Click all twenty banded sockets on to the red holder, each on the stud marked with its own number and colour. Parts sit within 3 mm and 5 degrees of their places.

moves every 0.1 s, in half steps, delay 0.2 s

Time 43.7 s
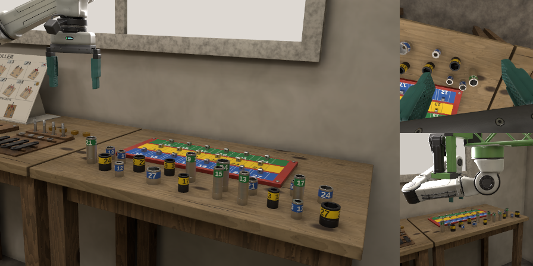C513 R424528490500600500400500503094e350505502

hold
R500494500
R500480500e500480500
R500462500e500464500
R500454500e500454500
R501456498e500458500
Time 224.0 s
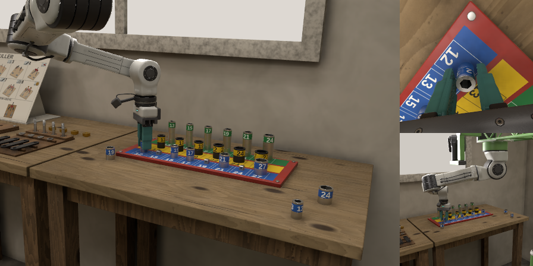C513 R460581544500600500457500590029e389498508

hold
R498470499499496502500
R493444497499490502513
R470446484499484502500
R445466471497480503500e451502460
R436486465497478503500e449514453
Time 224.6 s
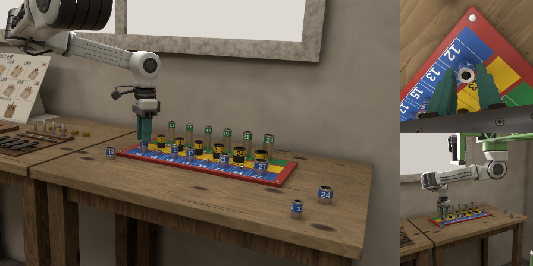C513 R457572543499600500451500587029e386493507

R440500467497480503500e453510455
R445506471499484504500
R456506475499486504500
R474504484
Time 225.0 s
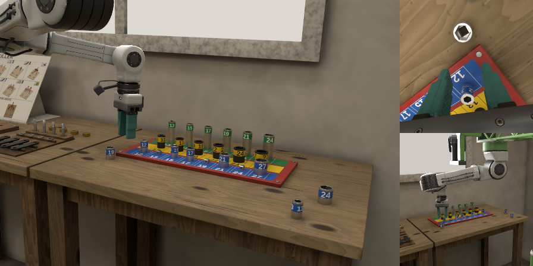C513 R444571536497600497439500579042e376495497

hold
hold
hold
R486514491501500498500
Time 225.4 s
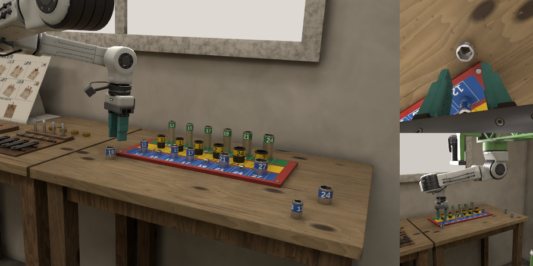C513 R441572534496600497436500577042e374495495

R474528484504498495500
R476538485505498493500
R486542491504500495500
R495540496
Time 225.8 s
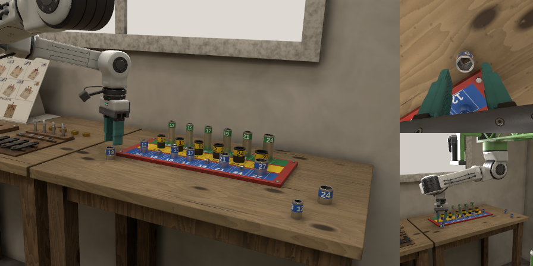C513 R436578532499600499436500576042e370499489

R499532497
R500518500
hold
hold
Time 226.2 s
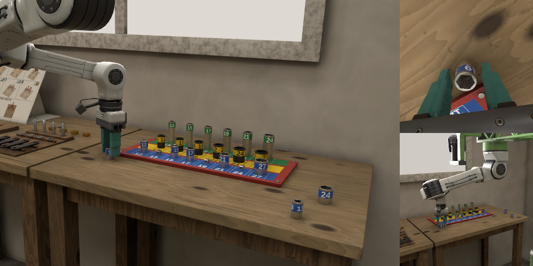C513 R436584531500600500436500577042e370503487

R500498500500500500460
R500498500500500500460
R500500500500500500460
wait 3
R498498499500500500461
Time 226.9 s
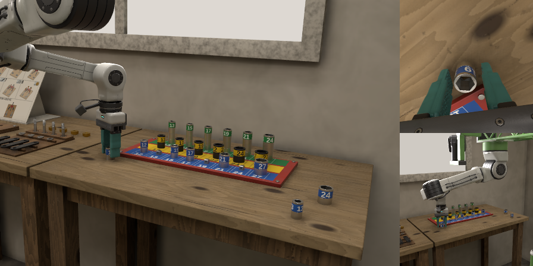C513 R436584531500600500436500577039e370503487

hold
hold
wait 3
R507474498e498482506
R518452496500498500500e500470513
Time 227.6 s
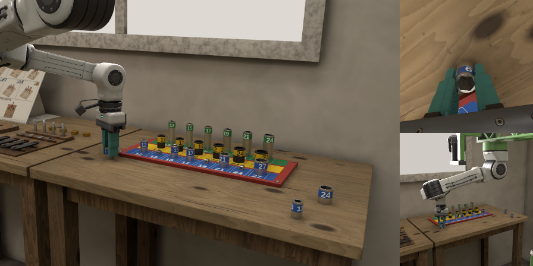C513 R436584531500600500436500577025e370503487

R547450494500496500500e515478529
R578462491500494500500e538494548
R597472487500494500500e552500560
R601478486500494500500
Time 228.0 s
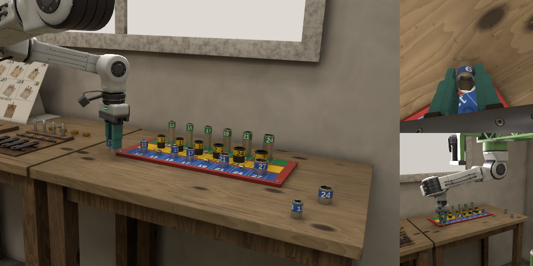C513 R446574530500600500434500575025e373499493

R601480486500494500500
R602480485500496500500
R602480485501496498500
R601480486501494498500e583504552
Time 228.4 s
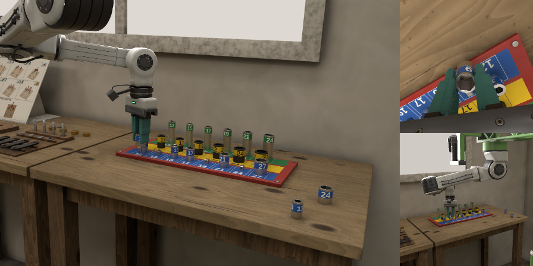C513 R465571527500600500431500572025e388501507

R601480486500494500500e592500551
R601480486500494500500e594500546
R601482486500494500500e596498540
R597486487500494500500e594500533
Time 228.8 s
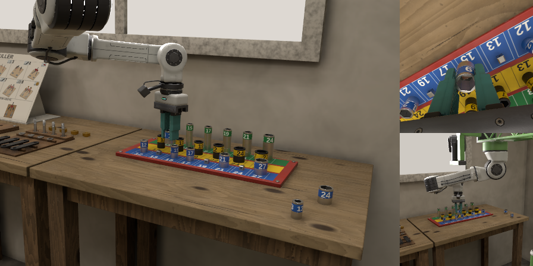C513 R489566524500600500428500569025e407501517

R583508488501494498500e580510521
R563534491501496498500
R536550496
R513550499500498500500
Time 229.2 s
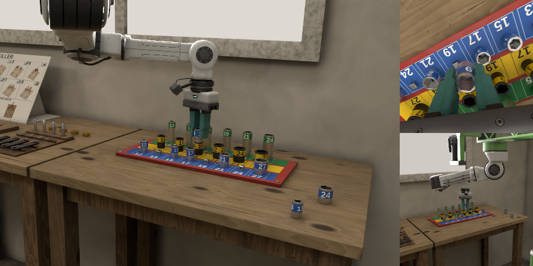C513 R506567522500600500425500566025e424503522

R501530498
hold
hold
R500500500
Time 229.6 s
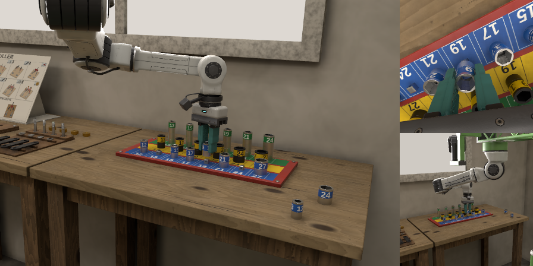C513 R509575521500600500424500565025e426507521

hold
R500502500500498500500
R502506501
R502512501
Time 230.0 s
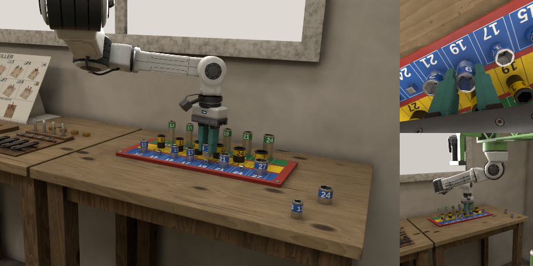C513 R509575521500600500424500565025e426508521

R500514500
R498514499
R500514500
R500514500
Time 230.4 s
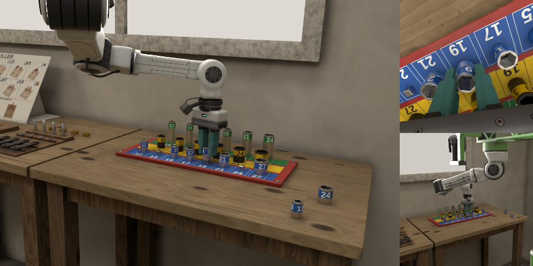C513 R509578521500600500424500565025e427509521

R500514500
R500514500
R500516500
R500518500
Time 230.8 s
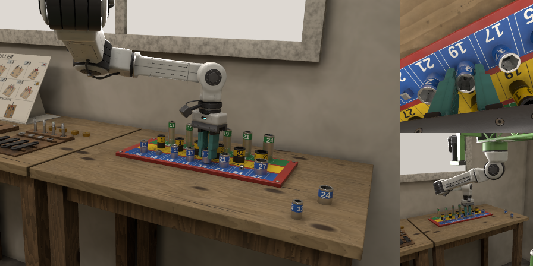C513 R509579521500600500424500565025e427510521

R500520500
R500522500
R500524500
R500522500
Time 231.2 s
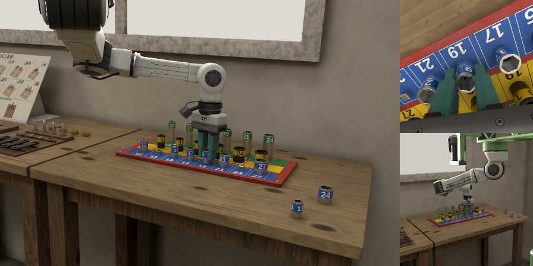C513 R509581521500600500424500565025e427511520

R500522500
R500524500
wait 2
R500510500e500498500
R501500503
R501496503
hold
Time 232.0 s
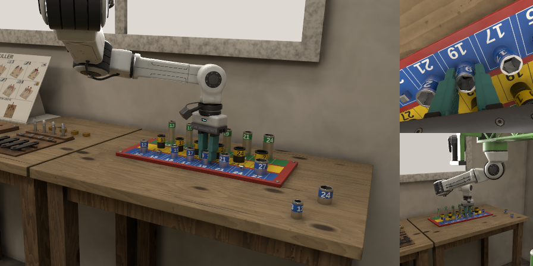C513 R509581521500600500424500565025e427510521

hold
R500498500
hold
hold
hold
R500500500500500500510
R500500500500500500507
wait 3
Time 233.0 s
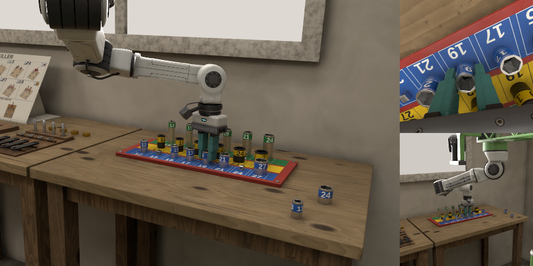C513 R509581521500600500424500565029e427510521

hold
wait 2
R500460500500496500516
R505422498500490500500
R531420480497484501500
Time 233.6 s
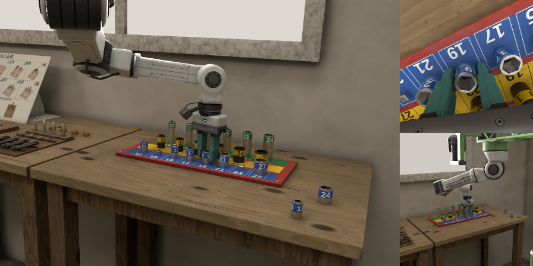C513 R509580521500600500424500564032e427509521

R558444458497482501500e563478515
R577474441497480501500e584494510
R584496435497480501500e593506503
R589510433497480501500
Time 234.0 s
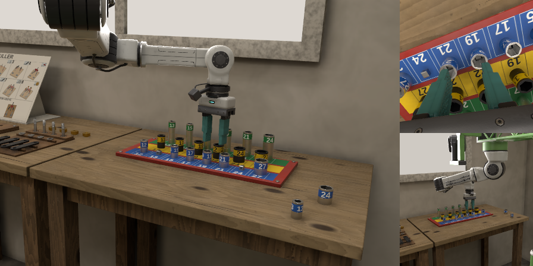C513 R519565514499600498415500553048e438505524

R589510433497480501500
R589510433498480499500
R588510435498480499500e596510478
R588510435498480499500e595504474
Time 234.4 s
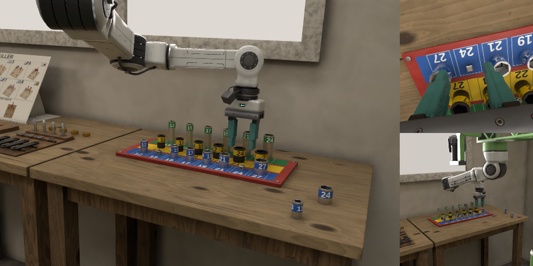C513 R539567500499600496408500540048e459508521

R588508435498480499500
R587508432497480501500
R587508432497480501500
R586508436500480500500e588500452
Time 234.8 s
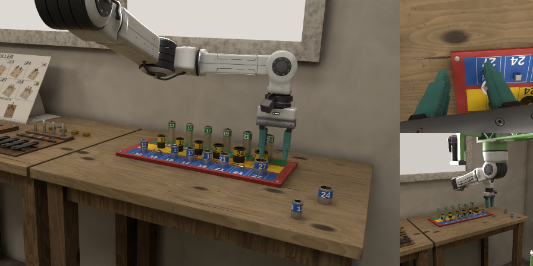C513 R558569485498600494403500526048e480510514

R580508440500482500500e580496451
R570506449498484499500e566496454
R556506459498486499500e551496461
R532502476e528498476
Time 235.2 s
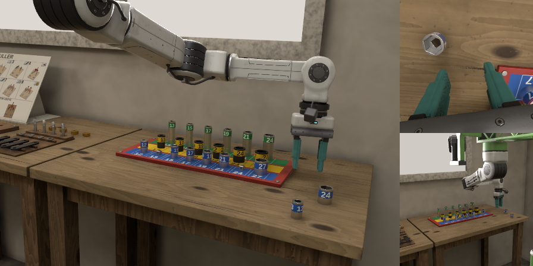C513 R573571474498600493401499514048e497510503

hold
hold
hold
R497516484505500498500
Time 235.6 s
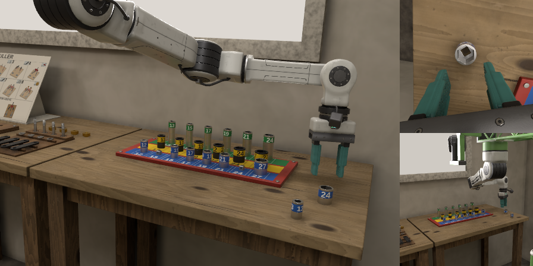C513 R579572469499600493400499509048e501509500

R494532470509500499500
R495540473509500499500
R496540488509500499500
R498538495
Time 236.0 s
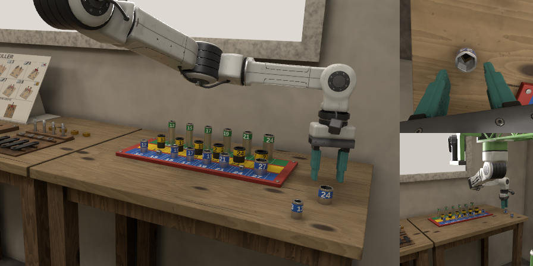C513 R578576465499600497400500509048e502512498

R499532497
R500518500
hold
hold
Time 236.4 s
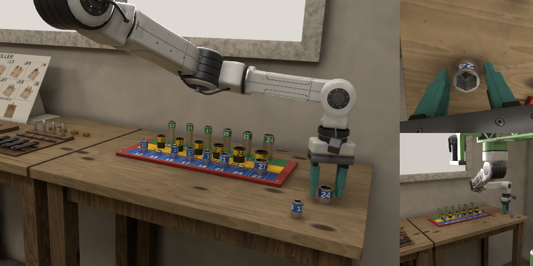C513 R578584465500600500400500509048e502515496

R500498500500500500460
R500498500500500500460
R500498500500500500460
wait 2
R500500500500500500460
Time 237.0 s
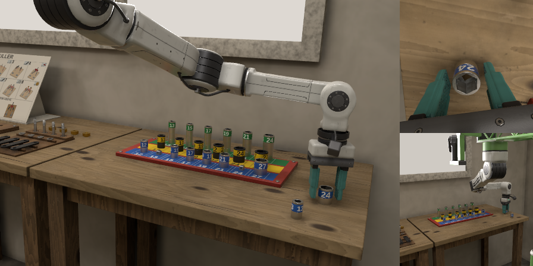C513 R578584464500600500400500509040e502515496

hold
hold
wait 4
R494474504500494500500e498484512
R487450512500486500500
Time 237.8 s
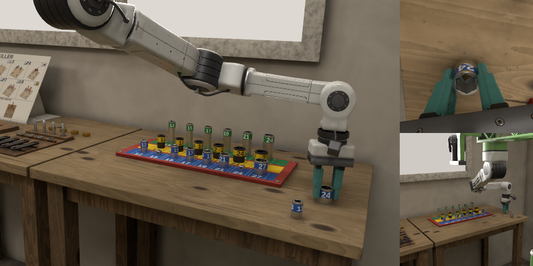C513 R578583465500600500400500509032e502515496

R466446534500478500500
R445460556500470500500
R431470570500466500500e426496556
R428474572500466500500e423494552
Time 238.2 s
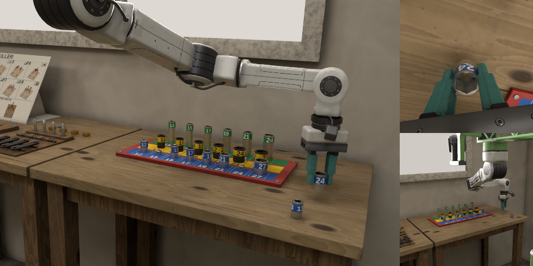C513 R571574472500600500400500493032e495512504

R428476573499466502500e419496546
R426476573499464502500e419498540
R426476573500464500500e417500535
R426476573502466501500e416498531
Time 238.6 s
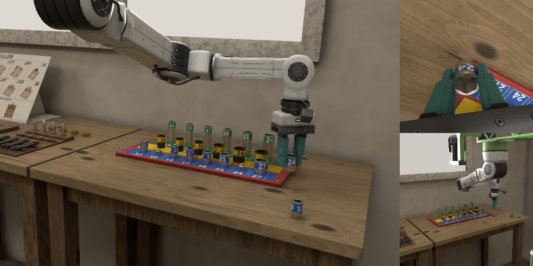C513 R555569487500600500405500468032e477511515

R428476573501466503500e420494526
R430482572499466502500e420498519
R438506562500466500500e430508510
R453532546500470500500e444520501
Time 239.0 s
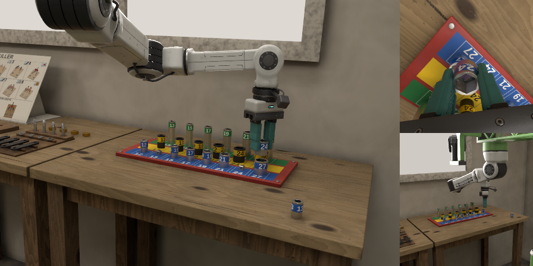C513 R538565505500600500419500442032e459511520

R474548524500478500500e470526493
R490548509500484500500
R497532501
hold
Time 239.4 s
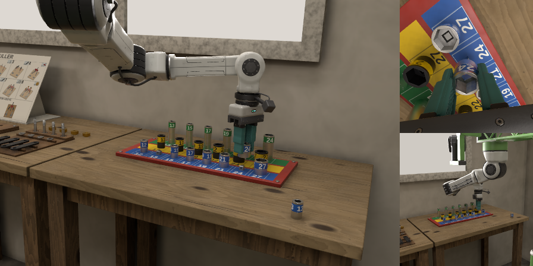C513 R533574510500600500429500430032e451516519

hold
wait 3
R500498500500498500500
hold
hold
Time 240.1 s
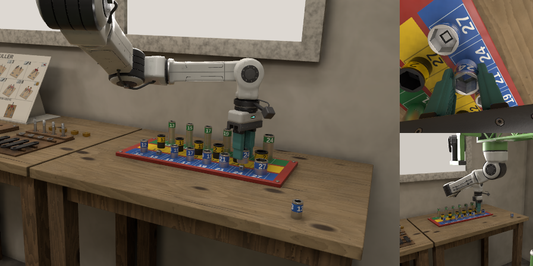C513 R533575510500600500429500430032e451517519

R500502500
R500506500
R498512499
R498514499
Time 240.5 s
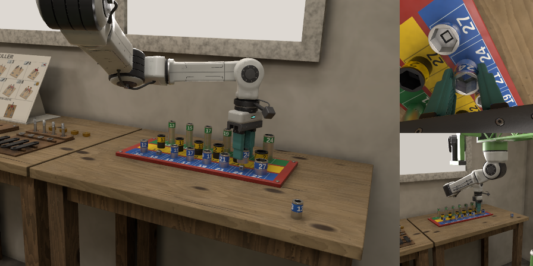C513 R533575510500600500429500429032e451517519

R500514500
R500514500
R502514501
R502514501
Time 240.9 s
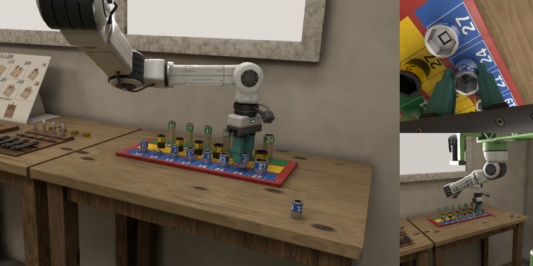C513 R533578510500600500429500429032e450519518

R502514501
R502516501
R502518501
R502520501
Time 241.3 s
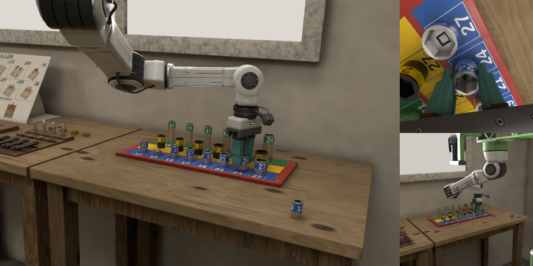C513 R533580510500600499429499429032e450520518

R502522501
R502524501
R502522501
R502522501
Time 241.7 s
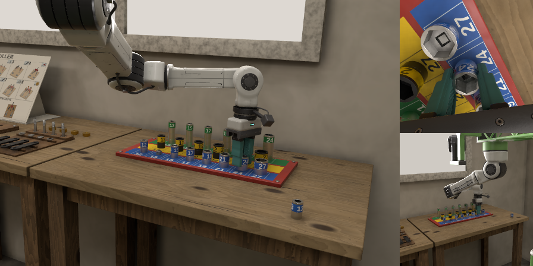C513 R533581510500600499429499429032e450520517

hold
hold
R502510501e501496503
R502498501
R502494501
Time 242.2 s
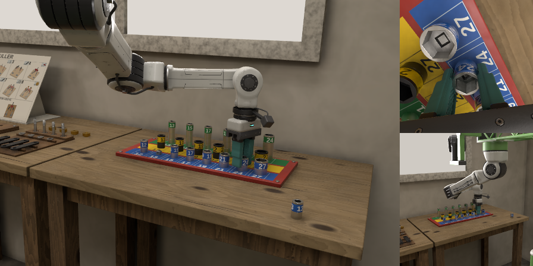C513 R533581510500600500429500429032e450520518

hold
hold
R500498500
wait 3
R500500500500500500510
R500500500500500500507
hold
hold
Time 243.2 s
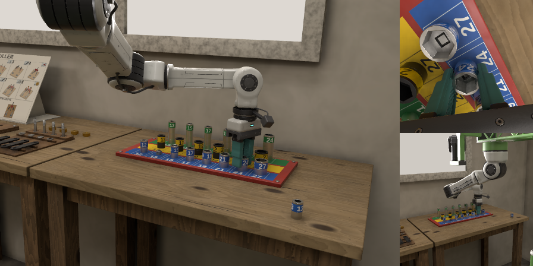C513 R533581510500600500429500429032e450519518

hold
hold
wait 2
R501460498496506499500
R505422493493512497500
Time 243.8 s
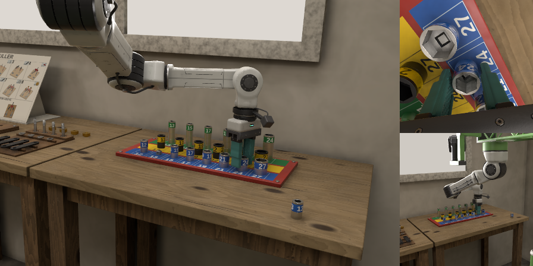C513 R533581510500600500429500429039e450519518

R517420466491516495500
R529446434489520494500e528484504
R538476410488522493500e540500496
R541498402488524493500
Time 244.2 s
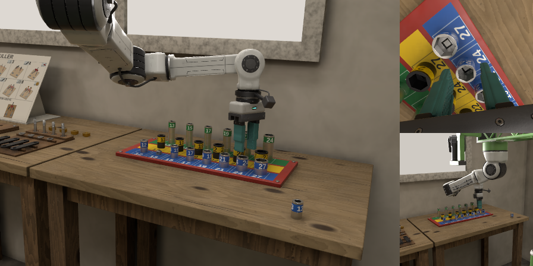C513 R536566503503600493421498438039e453515520

R543510396488524493500
R543510396488522493500
R543510396486522491500e552522475
R543510396486522491500e553520473
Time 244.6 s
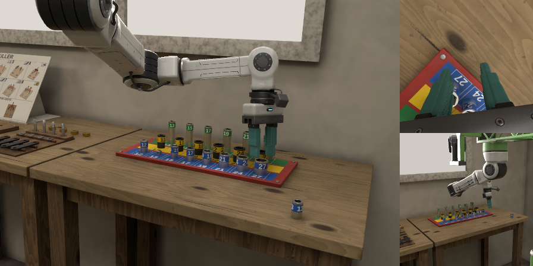C513 R545567481506599484412497453039e463519516

R541510400488522493500e555520472
R539510406489520494500e554520469
R534508421489518494500e545516472
R528506438491514495500
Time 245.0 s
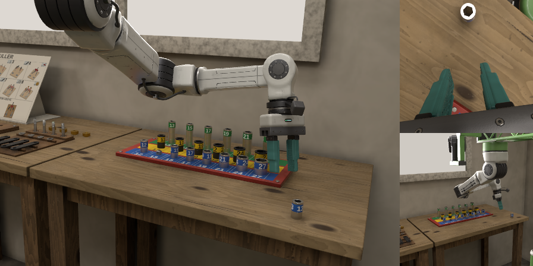C513 R554569460507596474405499468039e475524510

R516504463495508496500
hold
hold
hold
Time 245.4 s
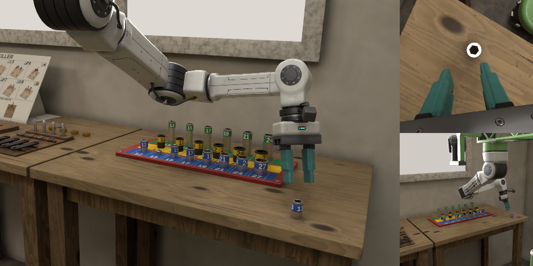C513 R558570451508595470403500474039e480525506

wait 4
R496494483512500502500
R493494467523500507500
R492510459529500509500
R494532466529500509500
